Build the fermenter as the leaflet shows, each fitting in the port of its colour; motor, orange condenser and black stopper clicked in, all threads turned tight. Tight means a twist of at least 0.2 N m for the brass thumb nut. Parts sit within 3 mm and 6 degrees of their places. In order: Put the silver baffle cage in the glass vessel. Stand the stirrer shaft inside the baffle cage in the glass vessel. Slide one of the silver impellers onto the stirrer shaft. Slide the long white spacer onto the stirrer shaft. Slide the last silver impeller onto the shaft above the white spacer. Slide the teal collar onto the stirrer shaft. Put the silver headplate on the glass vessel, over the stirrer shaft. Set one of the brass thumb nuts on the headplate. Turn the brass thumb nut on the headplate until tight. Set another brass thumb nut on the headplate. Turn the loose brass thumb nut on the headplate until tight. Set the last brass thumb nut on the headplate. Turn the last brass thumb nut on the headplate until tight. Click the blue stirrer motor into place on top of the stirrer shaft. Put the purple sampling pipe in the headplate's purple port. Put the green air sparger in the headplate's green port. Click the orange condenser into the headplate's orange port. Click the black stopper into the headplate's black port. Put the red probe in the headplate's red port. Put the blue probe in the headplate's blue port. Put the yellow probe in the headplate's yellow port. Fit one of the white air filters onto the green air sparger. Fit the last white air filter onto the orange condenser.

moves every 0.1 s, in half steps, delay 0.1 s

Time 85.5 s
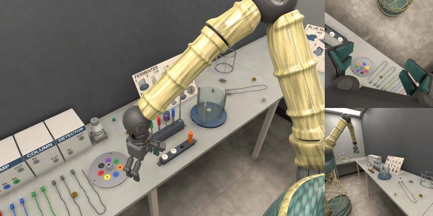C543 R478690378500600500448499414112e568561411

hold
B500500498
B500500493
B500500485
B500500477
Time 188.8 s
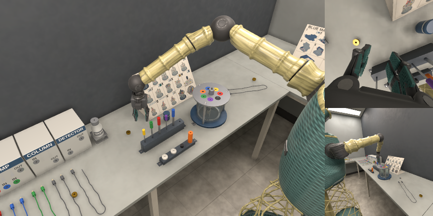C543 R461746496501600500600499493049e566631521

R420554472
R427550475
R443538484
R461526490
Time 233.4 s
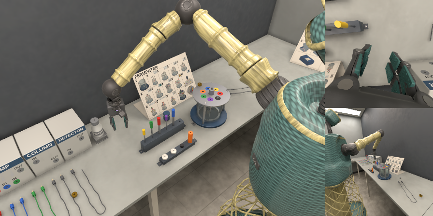C543 R437732467501600500405501470048e525610522

R448528430500464500500e442534451
R448526430500464502500e443534447
R448528430498464502500e445534445
R448528430498464502500e447536444
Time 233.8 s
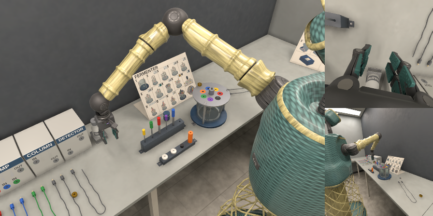C543 R425738452500600500417500445048e511616510

R448526430500464502500e448538440
R448526430500464500500e452540439
R448528430498466500500e454544438
R448528430498466502500e458544440
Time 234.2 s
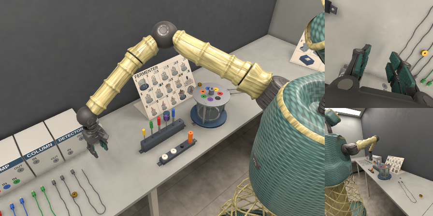C543 R413744437501600500435501424048e499625497

R448528430500464502500e459546433
R446526430500464502500e461550433
R446528430500464502500
R448528430498464502500
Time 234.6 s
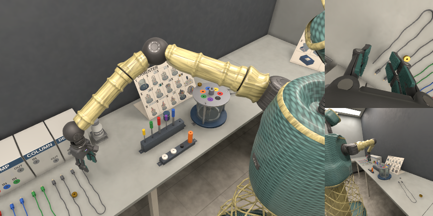C543 R401751421501600500458500409048e489636482

R448528430498464502500
R446526432500464502500
R451524433500466502500e477560421
R454522440500470502500e485558430
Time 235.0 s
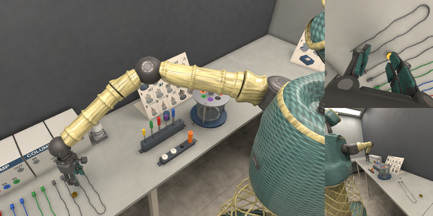C543 R389757406501600500484500401048e482648465

R463516455500478502500
R475510469500484502500
R489506486
R495500497
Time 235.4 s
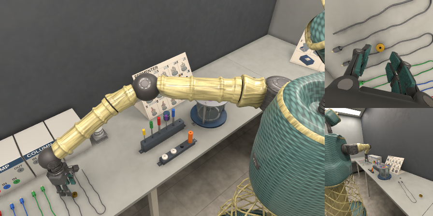C543 R382761397501600500500500400048e479659451

hold
hold
hold
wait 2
R498498500
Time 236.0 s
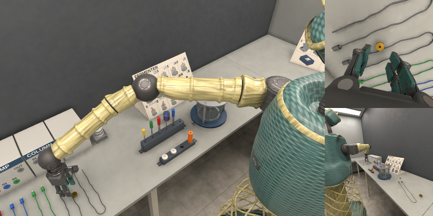C543 R382761397501600500500500400048e479659450

hold
hold
hold
R504502499500492500500
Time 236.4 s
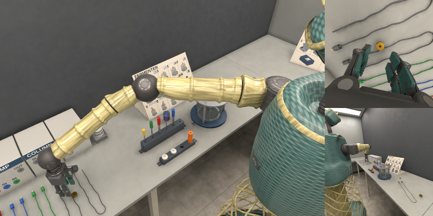C543 R381761397501600500500500400048e479659450

R506506501500486500500
R506510501500482500500
R506514501498476500500
R508518500498472500500
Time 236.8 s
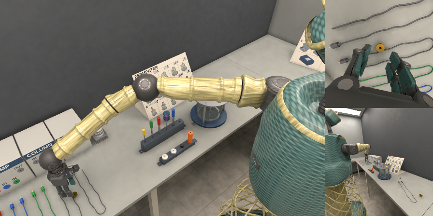C543 R382762397501600500511500401048e479659451

R511518502500470502500
R512518499500468502500
R510518500500470500500e501516512
R508530500500476500500
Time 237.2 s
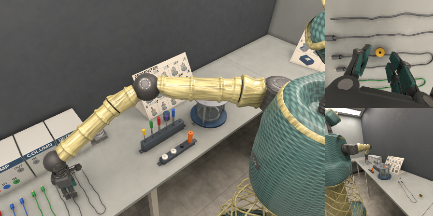C543 R384766398499600500534500406048e479660453

R504540499500484500500
R504536499500492500500
R502526498
R500512500
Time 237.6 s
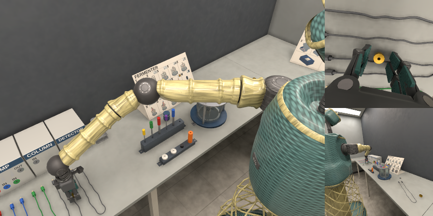C543 R385774398500600500544500410048e479666453

hold
hold
R502498500500500500460
R502498500500500500460
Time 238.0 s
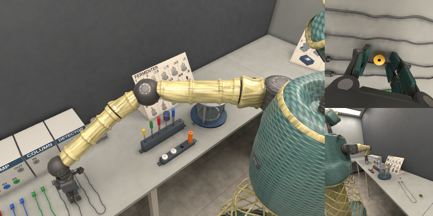C543 R385775398500600500544500410048e479667452

R500500498500500500460
R500500498500500500476
hold
hold
R500480500
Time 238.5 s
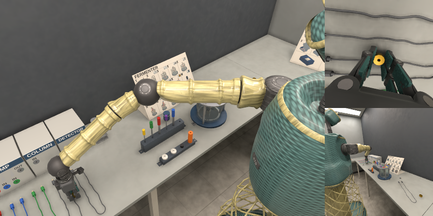C543 R385775397500600500544500410023e479667452

R500458500
R500432500e501458516
R502416500e503454522
R500406500
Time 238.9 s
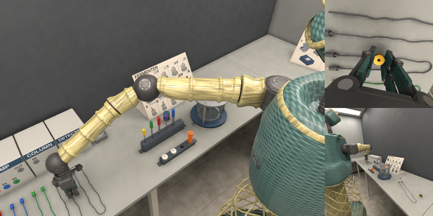C543 R385767397499600500544500410023e480661454

R498402502
R500400500
R500400500e507448513
R500402500e506454511
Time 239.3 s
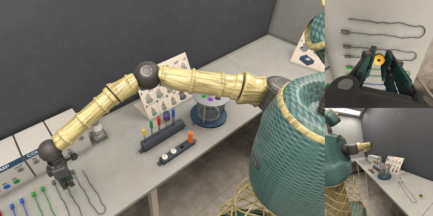C543 R385746398499600500544500410023e481648458

R500402500e508452508
R500402498502500498500e513450501
R500402498e512452497
R500408498e512456499
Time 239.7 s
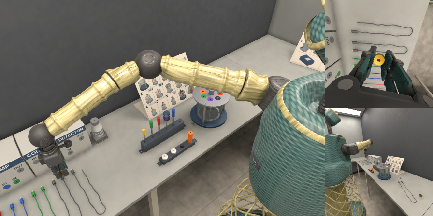C543 R385724398500600500544500410023e483637460

R500418500e510462500
R500438500e508472498
R500458498e506482499
R500480498
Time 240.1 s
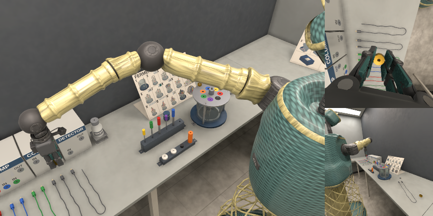C543 R385706398500600500544500410023e485628460

hold
hold
hold
R502498500
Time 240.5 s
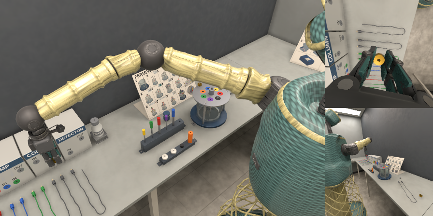C543 R385704398500600500544500410023e486627460

B500500498
B498500491
B496500481
B495500472
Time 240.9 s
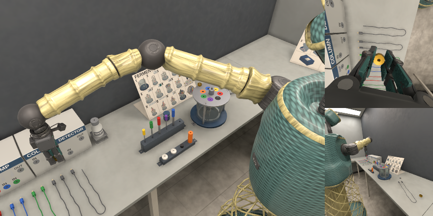C543 R386704402501600501542500409023e487627461

R503496505 B494500463
R501500504 B492500454
B490501446
R502498502 B489501439
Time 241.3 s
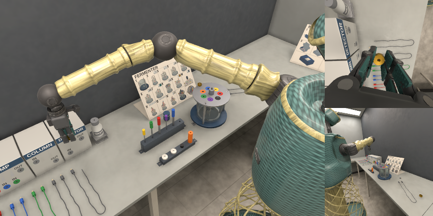C543 R393704432501600500531500405023e499627477

B488501434
B487501429
R502498500 B487501425
B486501422
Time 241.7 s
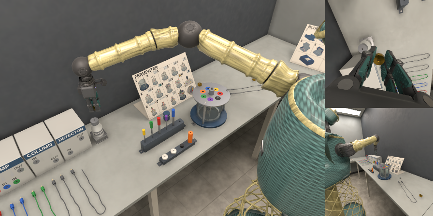C543 R414704481501600500510500401023e526627501

B485501421
B486501421
B486501422
B486501424
